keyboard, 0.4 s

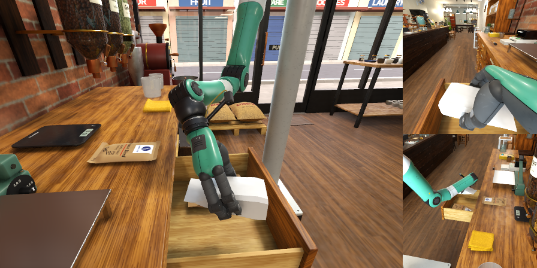R 70 317 332, 49 87 -9, -18 0 -98, 73, tips 21 8 153, 29 100 155, 6 102 155. Camera 1182, 0 44 90, 100 1 0

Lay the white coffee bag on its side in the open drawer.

> f34 x15
